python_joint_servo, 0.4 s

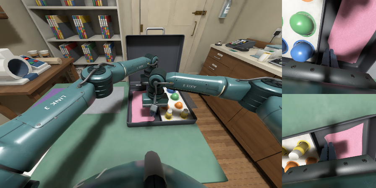R joints 87 19 -90 98 -92 89 -110, 427 -21 26, -1 1 -100, -14 99 1, 2. L joints 90 -8 -101 29 -80 85 -135, 606 4 23, 0 -1 -100, -15 99 -1, 2. Torso joints 261. Base. Head 6 40. Camera 114 8 419, 76 7 -65, 10 -100 0
right.servo_j([1.517, 0.336, -1.577, 1.702, -1.612, 1.549, -1.917])
right.gripper.move(0.002)
left.servo_j([1.574, -0.139, -1.755, 0.499, -1.398, 1.485, -2.361])
left.gripper.move(0.002)
torso.move(0.261)
base.move(0.000, 0.000, 0.000)
head.move(0.098, 0.701)

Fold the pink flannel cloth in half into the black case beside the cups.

right.gripper.move(0.016)
left.servo_j([1.574, -0.138, -1.756, 0.502, -1.398, 1.485, -2.360])
left.gripper.move(0.016)
